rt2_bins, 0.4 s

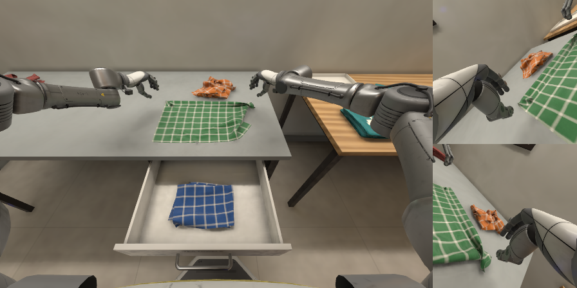R 887 -203 918, 35 23 -91, 75 52 42, 34, tips 14 26 134, 25 76 136, 6 77 135, -11 75 131. L 871 320 921, 37 -19 -91, -80 44 -41, 36, tips 14 -25 134, 25 -77 136, 7 -77 135, -11 -76 131. Base. Head 0 49. Camera 136 0 1364, 66 0 -75, 0 -100 0

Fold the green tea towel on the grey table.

0 106 139 126 116 141 176 181 128 128 128 128 127 128 128 126 128 128 128 128 88 120 126 137 143 104 197 129 125 127 128 131 128 128 130 128 128 128 128 128 128 128 128 128
